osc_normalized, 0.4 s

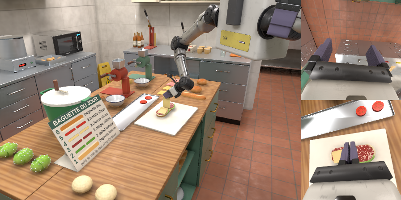R 260 -390 130, 52 -59 -61, -75 -66 0, 3. L 374 503 663, 13 -9 -99, -78 -63 -5, 94. Base. Camera 815 902 732, -30 -86 -41, -94 33 -1

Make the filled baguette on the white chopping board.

[-0.137, -0.118, -0.204, 0.000, 0.000, 0.000, 1.00, 0.000, 0.000, 0.000, 0.000, 0.000, 0.000, -1.00, 0.000, 0.000, 0.000]
